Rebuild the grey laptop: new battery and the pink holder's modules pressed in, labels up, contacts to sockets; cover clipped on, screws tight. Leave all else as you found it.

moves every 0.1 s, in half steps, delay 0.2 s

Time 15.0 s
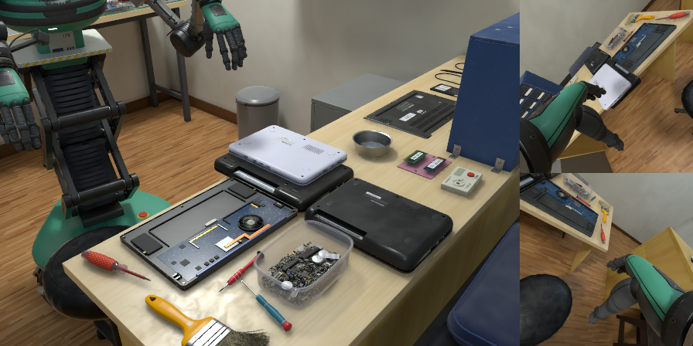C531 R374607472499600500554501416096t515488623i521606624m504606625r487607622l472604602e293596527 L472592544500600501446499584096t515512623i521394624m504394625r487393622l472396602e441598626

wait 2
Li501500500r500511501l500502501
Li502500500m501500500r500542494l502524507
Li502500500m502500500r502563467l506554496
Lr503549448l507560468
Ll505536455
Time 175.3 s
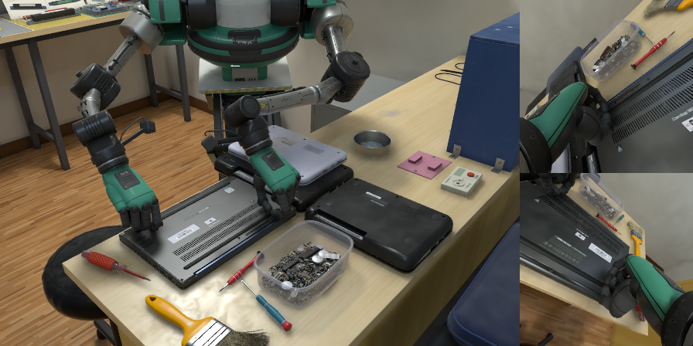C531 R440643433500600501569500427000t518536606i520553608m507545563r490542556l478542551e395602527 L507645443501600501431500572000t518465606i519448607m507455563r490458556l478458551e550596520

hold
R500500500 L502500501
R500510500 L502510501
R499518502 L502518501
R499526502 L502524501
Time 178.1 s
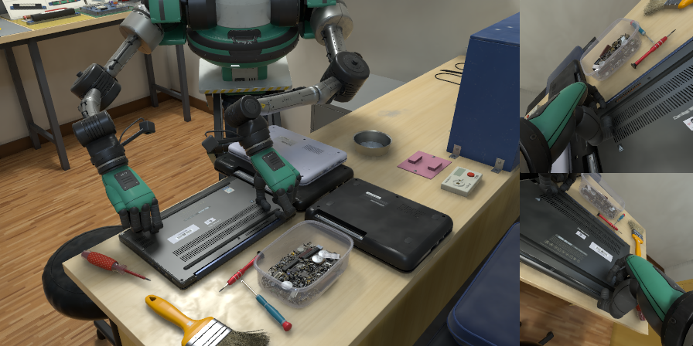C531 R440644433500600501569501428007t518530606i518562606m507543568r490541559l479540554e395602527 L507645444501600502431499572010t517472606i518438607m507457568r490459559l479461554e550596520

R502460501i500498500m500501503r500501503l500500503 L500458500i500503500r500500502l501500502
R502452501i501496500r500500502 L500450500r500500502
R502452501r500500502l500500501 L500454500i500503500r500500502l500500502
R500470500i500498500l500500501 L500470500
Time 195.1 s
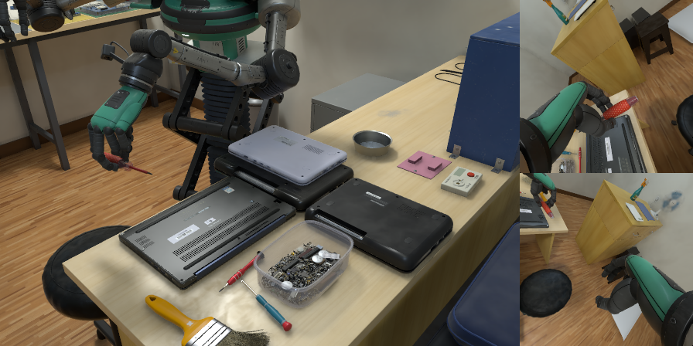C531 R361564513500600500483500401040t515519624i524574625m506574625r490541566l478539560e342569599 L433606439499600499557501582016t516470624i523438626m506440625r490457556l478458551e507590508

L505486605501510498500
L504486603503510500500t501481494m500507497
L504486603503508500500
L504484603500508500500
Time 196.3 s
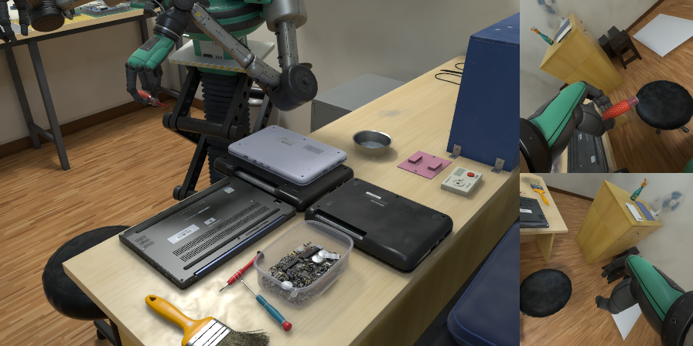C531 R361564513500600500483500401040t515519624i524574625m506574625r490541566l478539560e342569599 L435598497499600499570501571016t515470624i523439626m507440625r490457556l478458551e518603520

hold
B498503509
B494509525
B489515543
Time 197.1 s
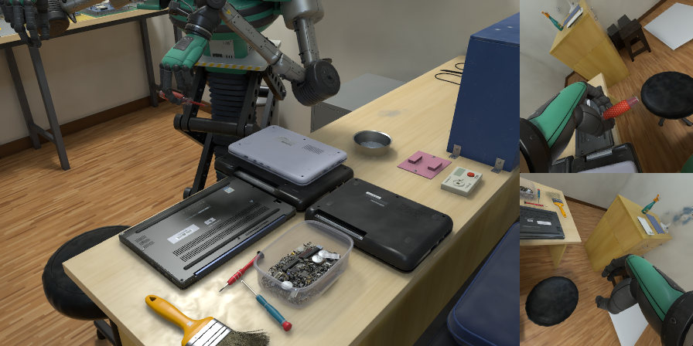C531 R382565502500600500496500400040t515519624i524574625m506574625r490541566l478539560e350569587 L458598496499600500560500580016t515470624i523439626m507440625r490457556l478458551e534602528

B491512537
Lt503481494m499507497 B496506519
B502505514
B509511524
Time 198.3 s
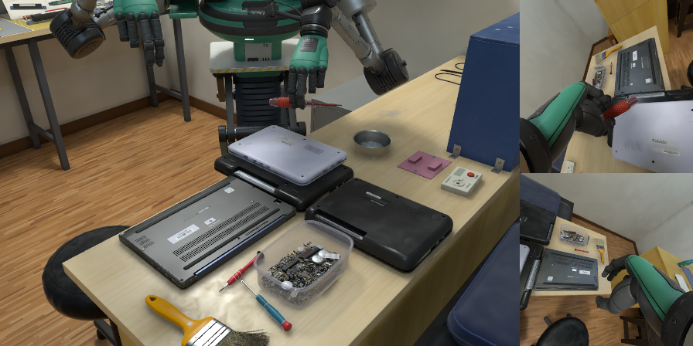C531 R451565463500600500534501406040t515519624i524574625m506574625r490541566l478539560e389569531 L522599486499600500526500597016t515470624i523438626m506440625r490457556l478458551e581603547

hold
hold
hold
hold
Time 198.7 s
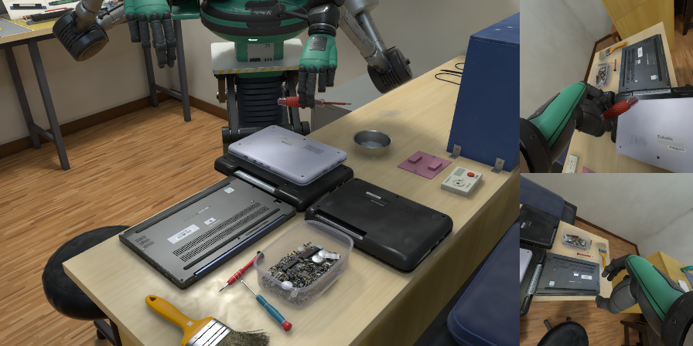C531 R453564462500600500536500407040t515519624i524574625m506574625r490541566l478539560e393569526 L524598487500600500524501597016t515470624i523438626m506440625r490457556l478459551e585603548

hold
hold
R509500502 L498500499501496508500
R520500504 L499500494503492518500
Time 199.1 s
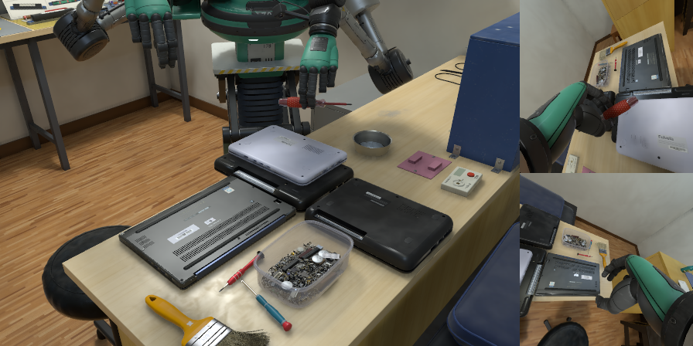C531 R454564462500600500536500407040t515519624i524574625m506574625r490541566l478539560e393569526 L525598486499600500524501597016t515470624i523438626m506440625r490457556l478458551e585602548

R533502504 L500502490504488527500
R539502503 L498502486505486532500
R545504505 L497504485505486535500
R548504508 L497502485504484537500
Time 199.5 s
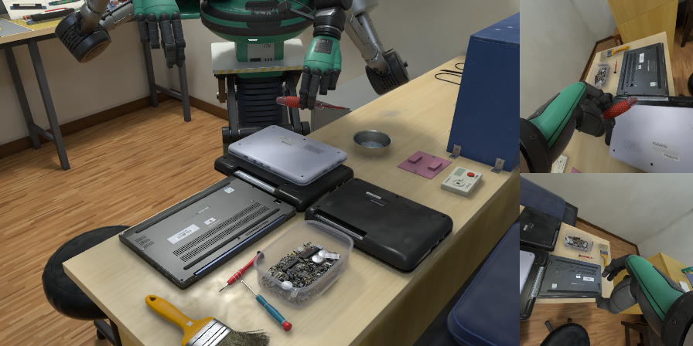C531 R458565462500600500536500407040t515519624i524574625m506574625r490541566l478539560e395569524 L524598485485599501517501599016t515470624i523438626m506440625r490457556l478459551e584605551

R551504507 L496502486502484535500
R552502506 L497502487501484534500
R552502506 L497504487501486534500
R552504506 L497504487500486536500
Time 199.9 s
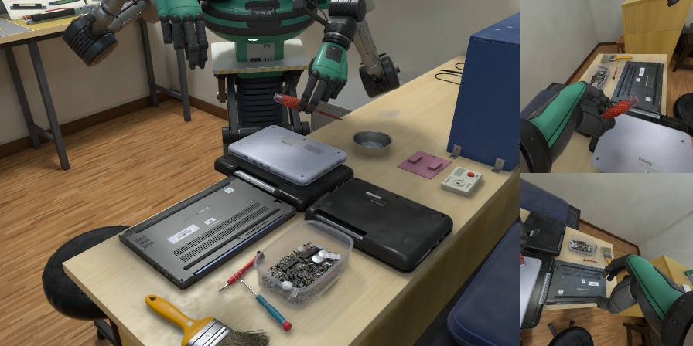C531 R469566464500600500536500407040t515519624i524574625m506574625r490541566l478539560e401570519 L522599482460592501506501600016t515470624i523438626m506440625r490457556l478459551e580609557

R552504506 L497504487500484536500
R552504506 L496504489498484534500
R552502506 L494506488496484533500
R551504507e527488483 L494506488495484535500
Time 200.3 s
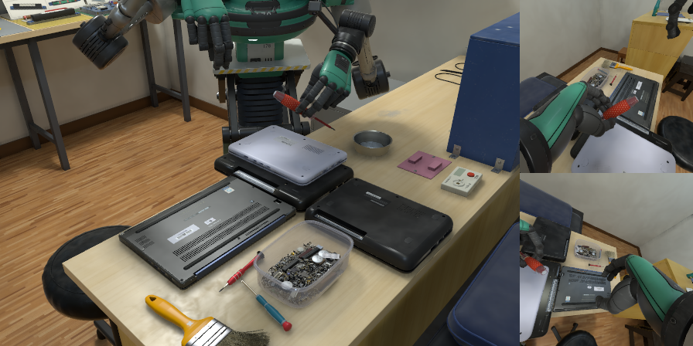C531 R480567465500600500536500407040t515519624i524574625m506574625r490541566l478539560e408570514 L520599479438578496495501600016t515470624i523438626m506440625r490457556l478458551e576614565

R551504507e518478484 L494506488495484535500e478514546
R552504506e524482483 L496504489492484535500e496508543
R552504506 L493504489492484535500e493508543
R552502506 L494504488491484534500e492506542
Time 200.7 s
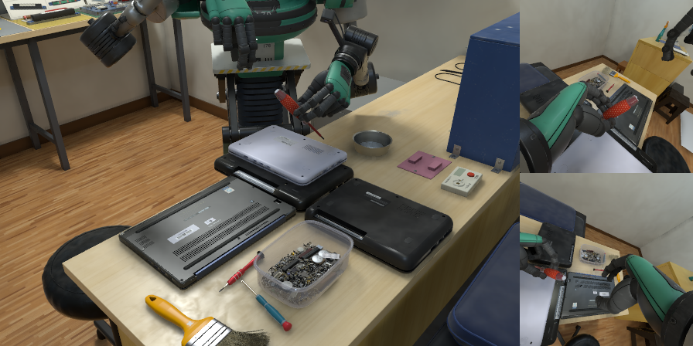C531 R491568466500600500536500407040t515519624i524574625m506574625r490541566l478539560e414568510 L518599476421560486483501599016t515470624i523438626m506440625r490457556l478459551e570617574

R552502506 L493504489491484534500e493504541
R552504506 L492506491491486534500e498502537
R551504507 L490506490488486534500e496500533
R548506508 L492506488486484533500e497500529
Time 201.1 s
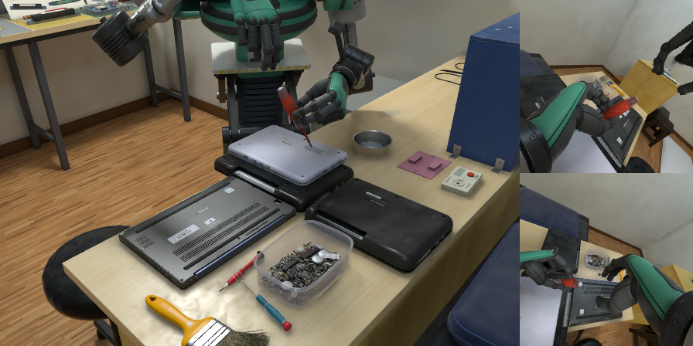C531 R502568467500600500536500407040t515519624i524574625m506574625r490541566l478539560e422566506 L516599473411538473472501596016t515470624i523438626m506440625r490457556l478458551e569619583

R535514505 L490506487486484533500e494500523
R522524502 L490504490488484531500e485502519
R507524501 L491502492490488525500e487502513
R502520501 L492504494492490519500e498500506
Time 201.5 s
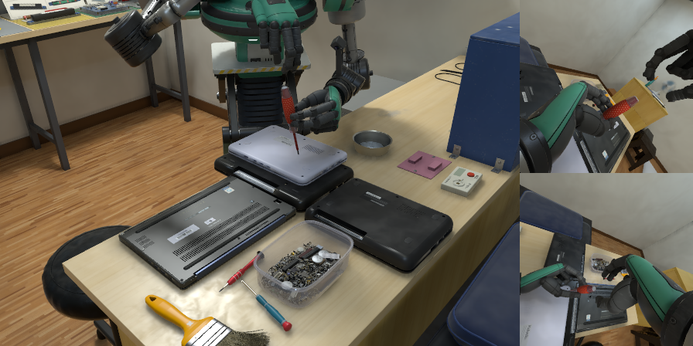C531 R511571468499600500536500407040t515519624i524574625m506574625r490541566l478539560e430566504 L514599470409513461461501592016t515470624i523438626m506440625r490457556l478458551e569619588

R500512500 Le502500501
L500500500499498504500
L500498500t502481494i498513495m500506498
hold
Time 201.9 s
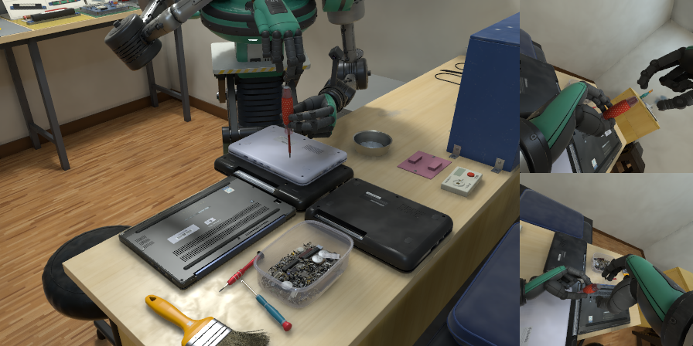C531 R511575468500600500536500407040t515519624i524574625m506574625r490541566l478539560e430568505 L513600469410500456456500590016t515470624i523438626m506440625r490457556l478458551e568619590

hold
hold
hold
L502498501
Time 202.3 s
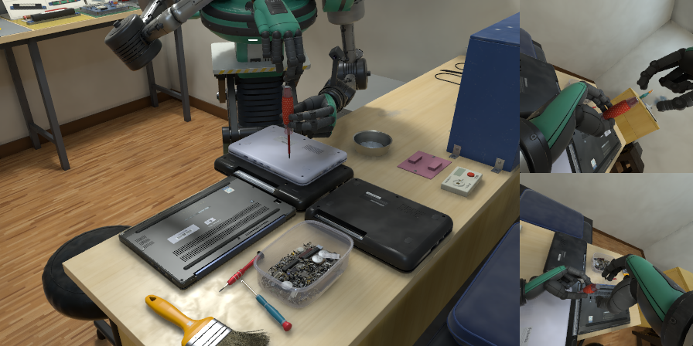C531 R511575468500600500536500407040t515519624i524574625m506574625r490541566l478539560e430568505 L513599469410500456456500590016t514470624i523439625m506440625r490457556l478458551e568619590

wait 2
L500500500
hold
R500508500498498496500
R503526497496498492500
R504538495496500489500
R503542497
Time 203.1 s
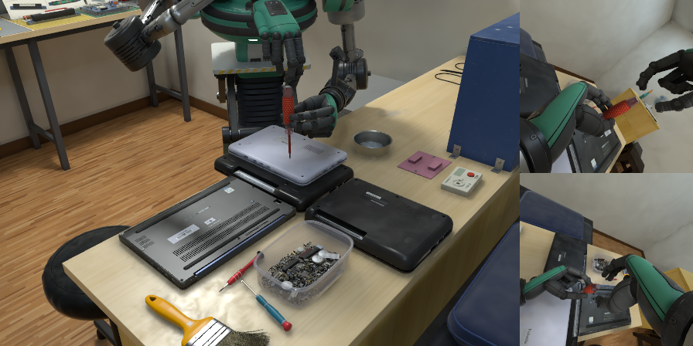C531 R511576468502600499536499407040t515519624i524574625m506574625r490541566l478539560e429569505 L513599469410500456456500590016t514470624i523439625m506440625r490457556l478458551e568619590

R501540498
R503538500498500499500 Lt504481494
R503528500
R500514500
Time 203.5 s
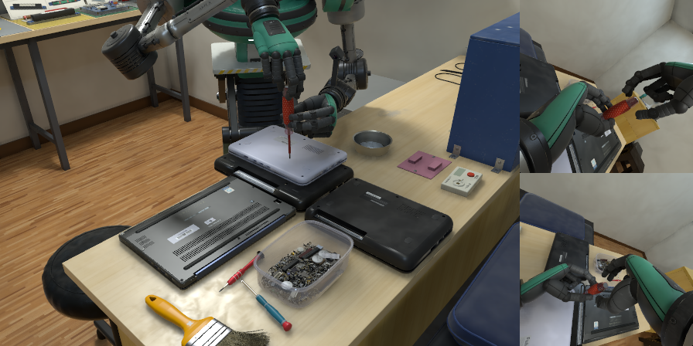C531 R512585467506600498536496407040t515519624i524574625m506574625r490541566l478539560e426574508 L513599469410500456456500590016t514470624i523439625m506440625r490457556l478458551e568619590

R500502500
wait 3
Rt500502500i500498500m500498500
Rt500504500i500496500m500496500
Rt500504500i500496500m500496500
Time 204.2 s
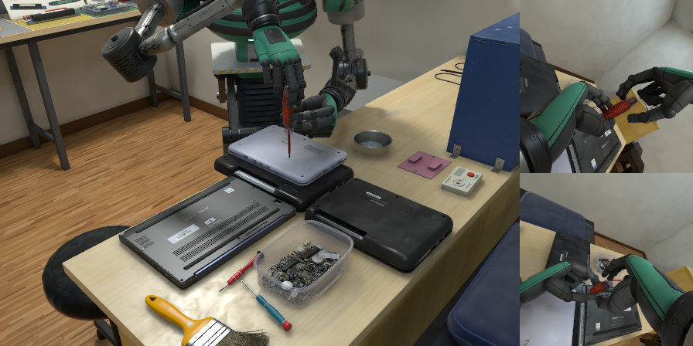C531 R512587467506600497536495407040t515519624i524574625m506574625r490541566l478539560e425576509 L513599469410500456456500590016t515470624i523439625m506440625r490457556l478458551e568619590

Rt500504500i500496500m500496500
Rt500503500i500496500m500496500
Rt500503500i500496500m500496500
Rt500503500i500496500m500496500
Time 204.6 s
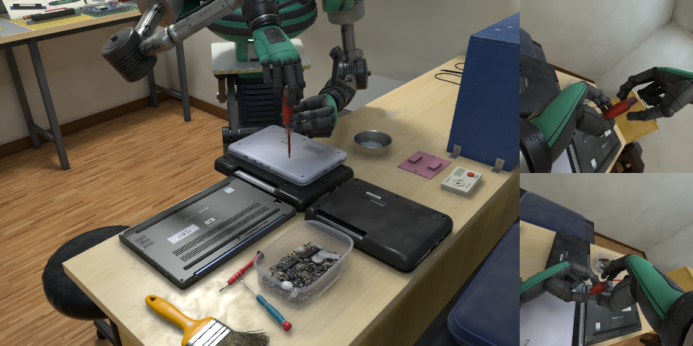C531 R512587467506600497536495407030t515524624i524569625m506569625r490541566l478539560e425576509 L513599469410500456456500590016t515470624i523439625m506440625r490457556l478458551e568619590

Rt500503500i500496500m500496500
Rt500503500i500496500m500496500
Rt500504500i500496500m500496500
Rt500504500i500496500m500495500
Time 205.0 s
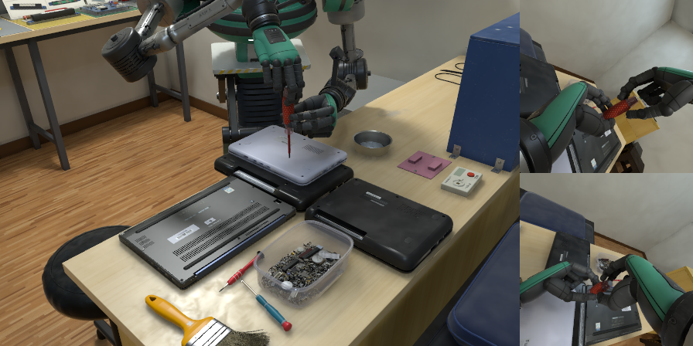C531 R512587467506600497536495407022t515527624i524564625m506564625r490541566l478539560e425576509 L513599469410500456456500590016t515470624i523439625m506440625r490457556l478458551e568619590

Rt500499500i499500500m500499500
Rt500505499i499498499m500498499r500500499l500500499
Rt501512496i499495498m500496497r500500497l501500497
Rt501516496i499493498m500493497
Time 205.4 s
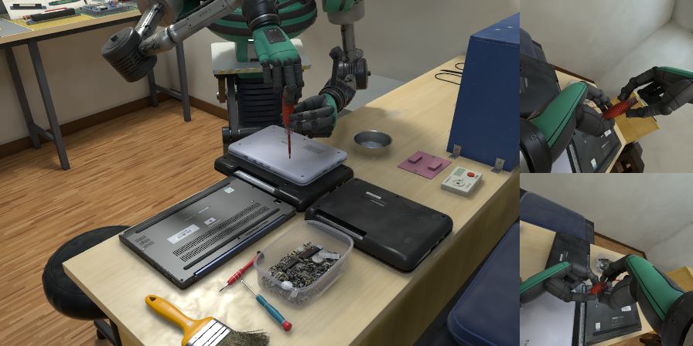C531 R512587467506600497536495407018t515528625i524562626m506561626r490541566l478539560e425576509 L513599469410500456456500590016t515470624i523439625m506440625r490457556l478459551e568619590

Rt501514496r500500497l501501497
Rt501514496i499492498r500500497
Rm499492497l500500498
Rr500500497l500500498
Rl500500498
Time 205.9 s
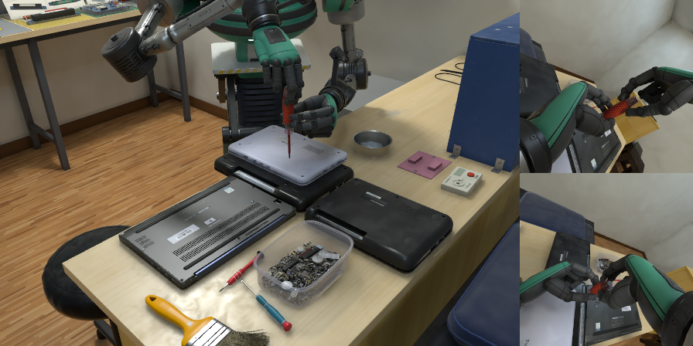C531 R512587467506600497536495407016t515531624i523562625m507561625r490541562l479540556e425576509 L513599469410500456456500590016t515470624i523439625m506440625r490457556l478459551e568619590

hold
Rm500493497r500501497l500501498 Lt504481494i499512496m499507497
hold
Lt503486496i499509497m500506498
Lt501495499i499503499m500502499
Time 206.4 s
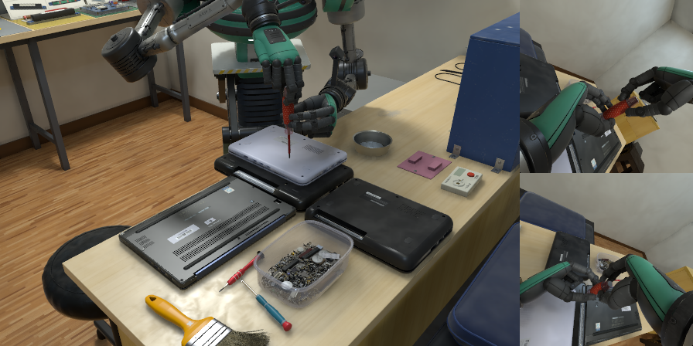C531 R512587467506600497536495407015t515531624i523561625m506561625r490541557l479540552e425576509 L513599469410500456456500590016t515470624i524439625m506440625r490457556l478459551e568619590

Rr499501499l500501499 Lt500501500i499499500m500499500
Lt500501500i499499500m500498500
Lt500501500i499498500m500498500
Lt500502500i500498500m500497500
Lt500505500i500494500m500493500r500501501l500501501
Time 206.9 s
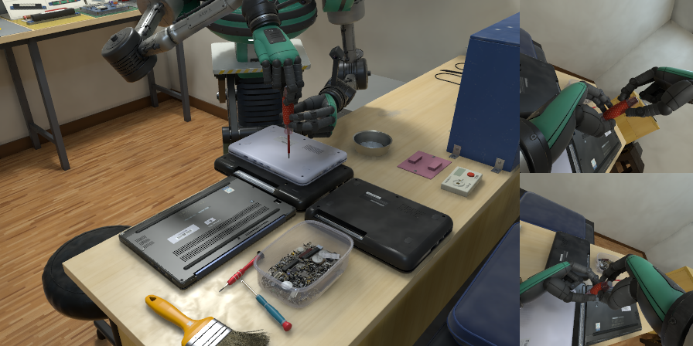C531 R512587467506600497536495407015t515531624i524561625m506561625r490542556l478542551e425576509 L513599469410500456456500590020t515473624i523437626m506438625r490457556l478459551e568619590

Lt500510500i500489500m500488500r500501502
Lt500507500r500502506l500501504
Lr500501504
Ll501501506
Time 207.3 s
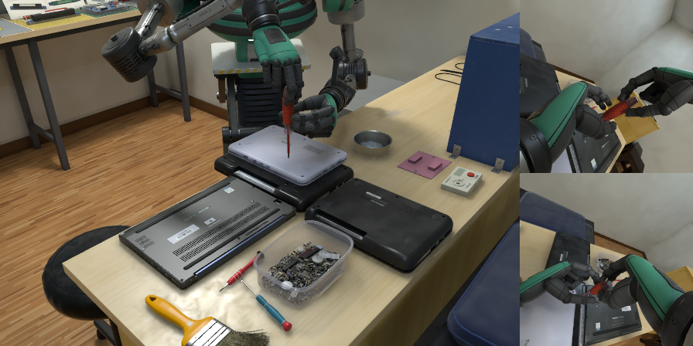C531 R512587467506600497536495407015t515531624i524561625m506561625r490542556l478542551e425576509 L513599469410500456456500590037t515480625i523428626m506428625r490458557l478459552e568619590

Lr500500502l501501504
Ll501501504
Lr500500502
L503500503r500500502
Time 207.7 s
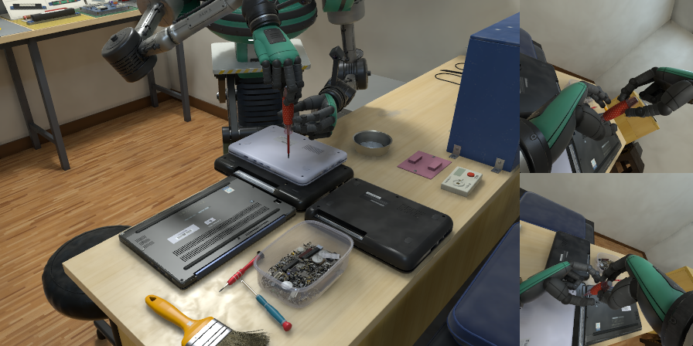C531 R512587467506600497536495407015t515531624i524561625m506561625r490542556l478542551e425576509 L513599469410500456456500590042t514482624i523425626m506425625r490459562l478461558e568619590

L526500513r500500502
L553498527498500499500r500500502
L577496544r500500502
L588496560
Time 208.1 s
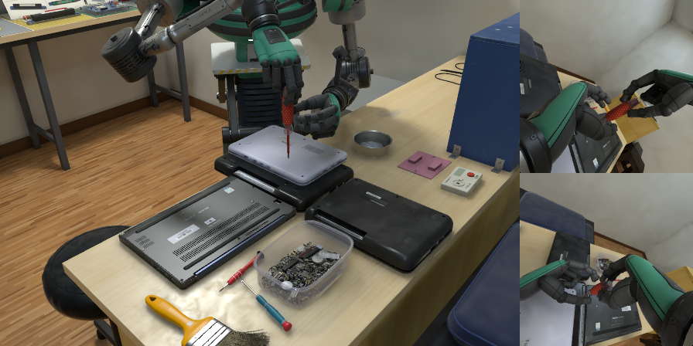C531 R512587467506600497536495407015t515531624i524561625m506561625r490542556l478542551e425576509 L516599470410500456456500590042t514482624i523425626m506425625r490460565l479461560e570618591

L584492571
L579488577
L577486580498500499500
L574488580
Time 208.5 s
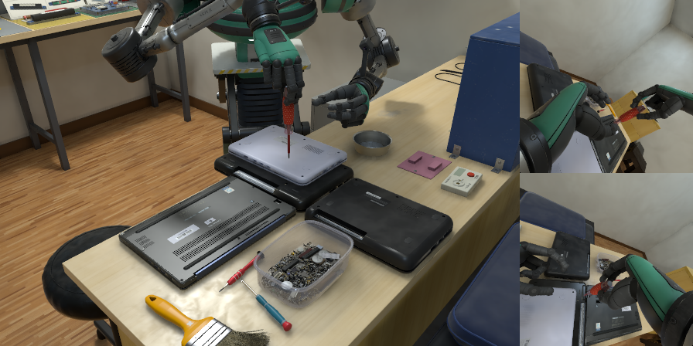C531 R512587467506600497536495407015t515531624i524561625m506561625r490542556l478542551e425576509 L534598483410500455455500590042t514482624i523425626m506425625r490460566l479461560e591608603

L567488572e592344533
L558488565497502500500e553370533
L552490560e521402538
L547492553e499432546
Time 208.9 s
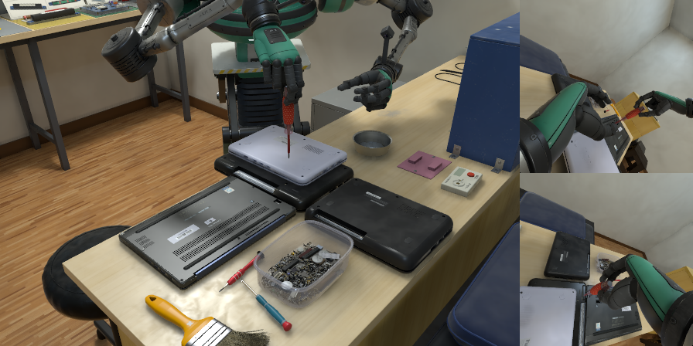C531 R512587467506600497536495407015t515531624i524561625m506561625r490542556l478542551e425576509 L550596499411501455455499589042t515482624i523425626m506425625r490460566l479461560e614579614

L537494540500500500500e487460541
L519498521e490484522
L508500506e498494506
hold
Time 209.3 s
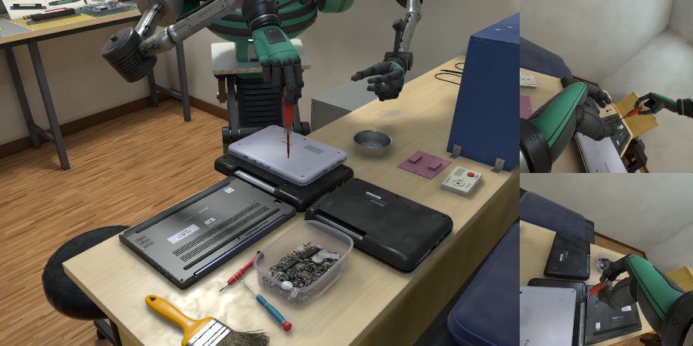C531 R512587467506600497536495407015t515531624i524561625m506561625r490542556l478542551e425576509 L558594508410500456456500590042t515482624i523425626m506425625r490460566l479461560e615563623

hold
hold
R489506494502500501500
R476514486
R459526475500500503500
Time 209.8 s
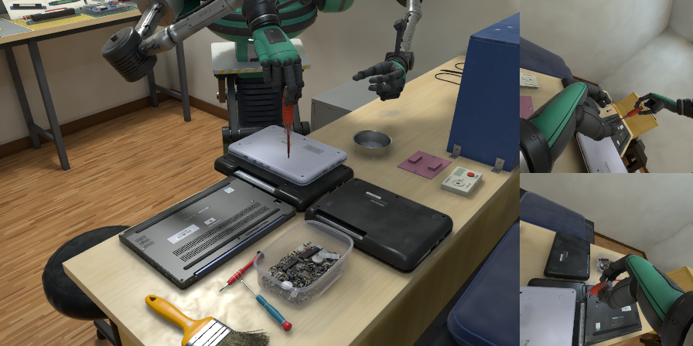C531 R512587467506600497536495407015t515531624i524561625m506561625r490542556l478542551e425576509 L558594508410500456456500590042t515482624i523425626m506425625r490460566l479461560e615562624

R442536466500500503500
R430544459502500504500
R424548457
R427546459500500503500
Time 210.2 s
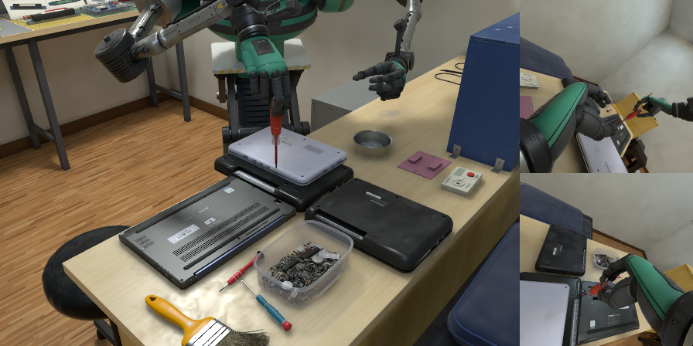C531 R504593462504600498536497407015t515531624i524561625m506561625r490542556l478542551e419578512 L558594509410500456456500590042t515482624i523425626m506425625r490460566l479461560e615562624

R435540463500500503500e458498523
R451530471502502504500e473494514
R468520479 L500500500
R485510490
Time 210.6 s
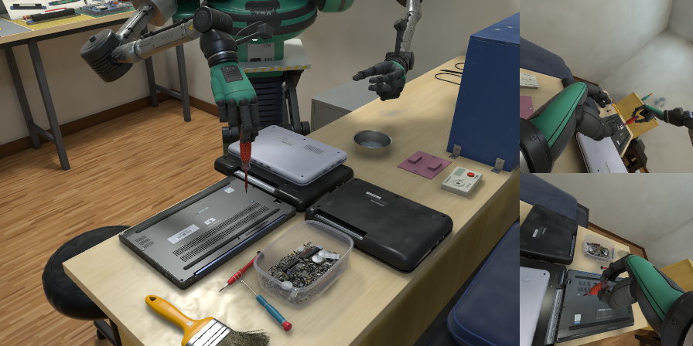C531 R489602454502600499536499407015t515531624i524561625m506561625r490542556l478542551e408579518 L558594509410500456456500590042t515482624i523425626m506425625r490460566l479461560e615562624

hold
hold
hold
hold
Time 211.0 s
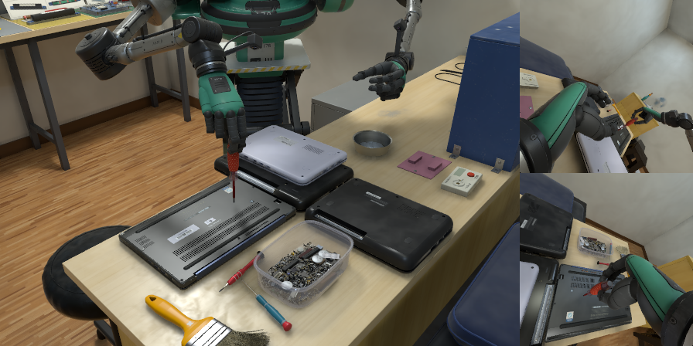C531 R484605451501600500536500407015t515531624i524561625m506561625r490542556l478542551e406578519 L558595508410500456456500590042t515482624i523425626m506425625r490460566l479461560e615562624

hold
R503498500
hold
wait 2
R500510500t500511497i499493498m499495498r500501500
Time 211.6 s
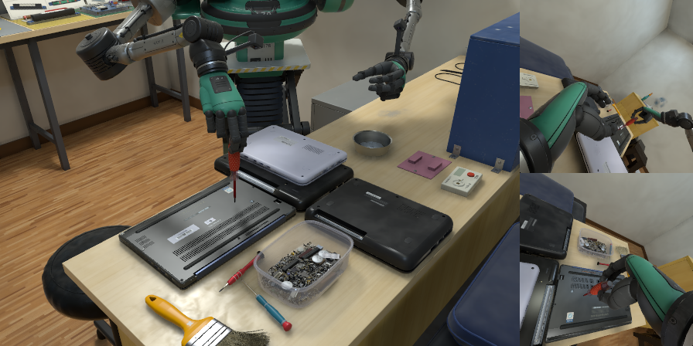C531 R485605451500600500536500407015t515531624i524561625m506561625r490542556l478542551e407578519 L558595508410500456456500590042t515482624i523425626m506425625r490460566l479461560e615562624

R500520500t500509497i499494498
R499522502t500508498i499495498m500496499
R497520500503500500500t500508498m500497499
R493526499506500499500t500507498i500496499
R493526499507500498500m500498499
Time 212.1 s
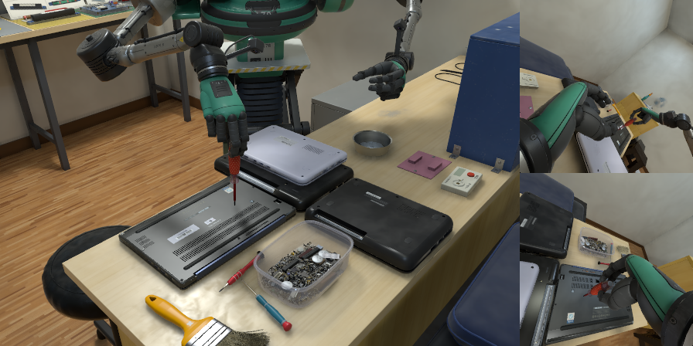C531 R485607451501600499536499407016t515530624i523561625m506560625r490543556l478542551e407579520 L558594509410500456456500590042t515482624i523425626m506425625r490460566l479461560e615562624

R496518499t502507499
R497510500t502506499i499496499m500499500
hold
Rl500500501
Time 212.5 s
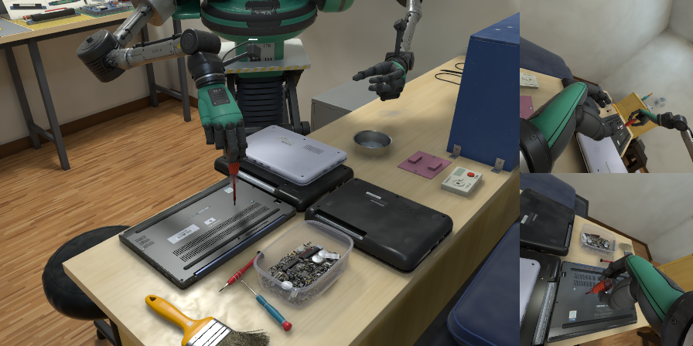C531 R484611451502600503536502407015t514530624i524561625m506560624r490543556l478542551e406580521 L558595508410500456456500590042t515482624i523425626m506425625r490460566l479461560e615562624

R500506500r500500501
R500510500500500503500
R502516501499500504500
R502518501499500504500
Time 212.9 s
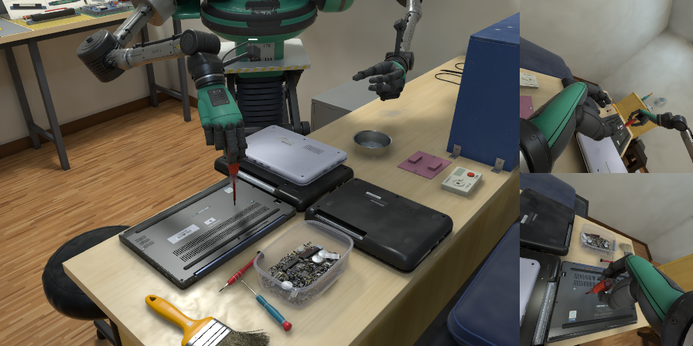C531 R484611451502600502536502407016t515530624i524561625m506560625r490543557l478542552e406580521 L558594509410500456456500590042t515482624i523425626m506425625r490460566l479461560e615562624

R500518500499500504500
hold
hold
R499504502
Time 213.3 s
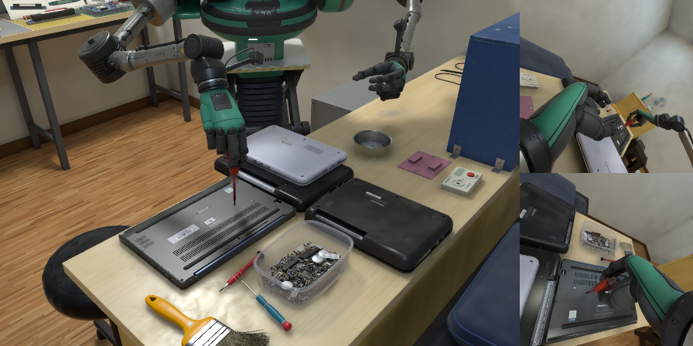C531 R484614451499600501536502407016t515530624i524561625m506560625r490543557l478542552e407581521 L558594509410500456456500590042t515482624i523425626m506425625r490460566l479461560e615562624

hold
R499506502
R500510500
R500516500
R499520502
R497518500
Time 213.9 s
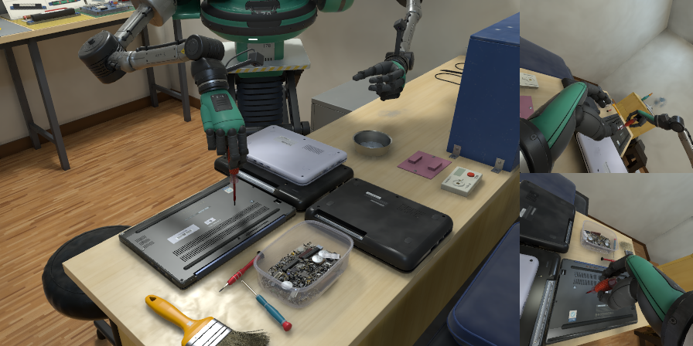C531 R484614451499600501536502407016t515530624i524561625m506560625r490543557l478542552e407581521 L558594509410500456456500590042t515482624i523425626m506425625r490460566l479461560e615562624

hold
hold
hold
R500512500
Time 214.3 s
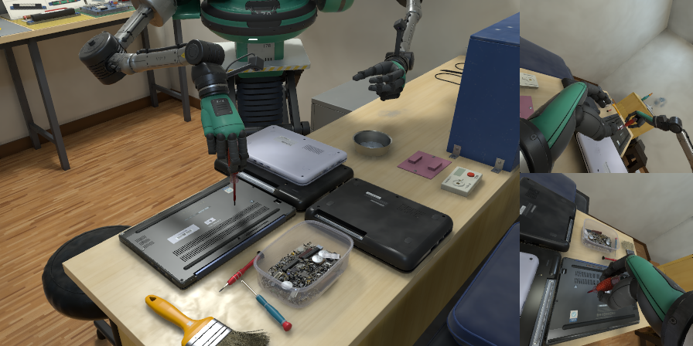C531 R484616451499600501536502407016t515530624i524561625m506560625r490543557l478542552e407582521 L558594509410500456456500590042t515482624i523425626m506425625r490460566l479461560e615562624

R500518500
R497522500
R497520500
hold
Ri499495498m500497499
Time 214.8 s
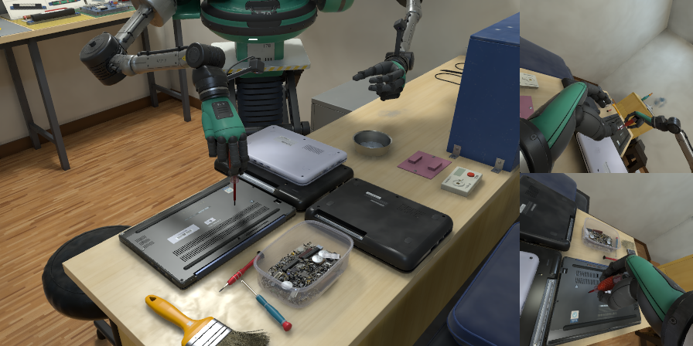C531 R484618451499600501536502407016t515530624i524561625m506560625r490543557l478542552e407583522 L558594509410500456456500590042t515482624i523425626m506425625r490460566l479461560e615562624

hold
Rt501502500i499497500m500499500r500499501l501499501
R500500500499500502500
R500502500495500503500r500499502l501499502
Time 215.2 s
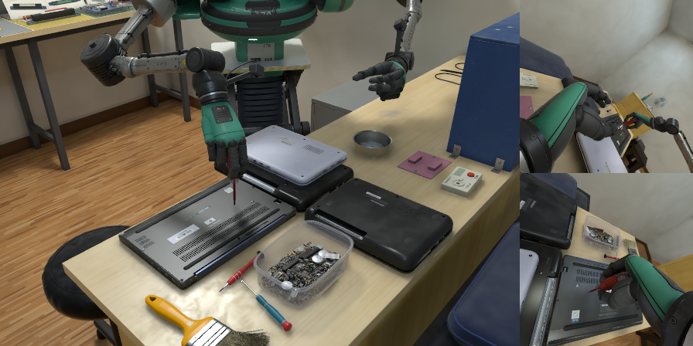C531 R484620451498600502536502407012t515532624i524560625m506559625r490543557l478542552e407583522 L558594508410500456456500590042t515482624i523425626m506425625r490460566l479461560e615562624

R500504503490500502500
R499512502
R499520502t500505499i500496499m500498500
R500518500t500506499m500497499
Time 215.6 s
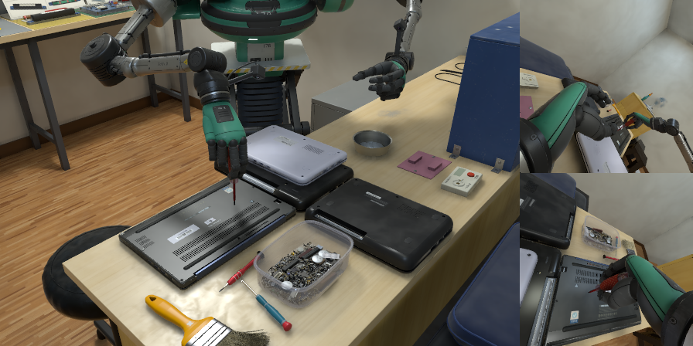C531 R484620451497600498536499407013t516532624i523559625m506559625r490542559l479540554e407583522 L558595508410500456456500590042t515482624i523425626m506425625r490460566l479461560e615562624

Rt500507498r500501499l500500499
hold
Rr500501498l500501499
hold
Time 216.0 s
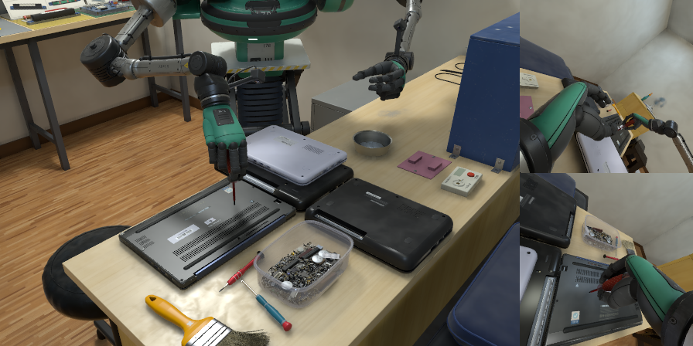C531 R484622451497600497536498407011t516532624i524557625m506558625r490542558l478541553e406584523 L558594509410500456456500590042t515482624i523425626m506425625r490460566l479461560e615562624

R500510500
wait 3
R498512499
hold
hold
Rt501509498m500497499
Rt501514496i499495498m500495498
Rt501516496i499494498m500494498r500500499l500500499
hold
Rm500494497
Rt501515495
Rr500501499
hold
R499510502
R499500502
R499490502
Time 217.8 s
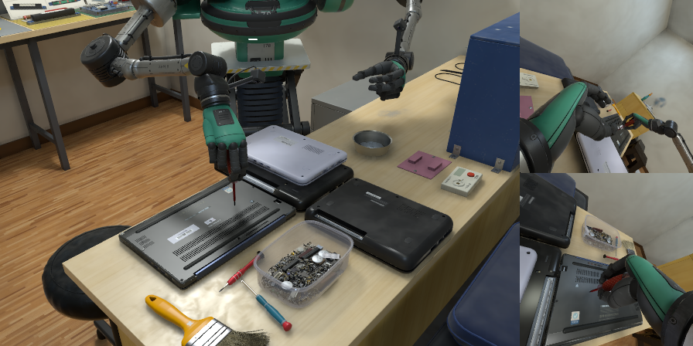C531 R484622451497600497536498407010t516533624i524557625m506558624r490543556l478541552e407584523 L558594509410500456456500590042t515482624i523425626m506425625r490460566l479461560e615562624

R500482500
R500478500
R502486501
hold
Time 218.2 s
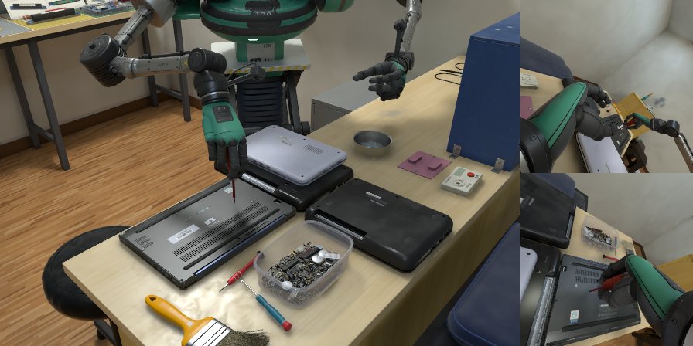C531 R484620451497600497536498407010t516533624i524557625m506558625r490543556l478541551e406584523 L558595508410500456456500590042t515482624i523425626m506425625r490460566l479461560e615562624

hold
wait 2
R499490502
R503484500500496500500
R518488497499478502500
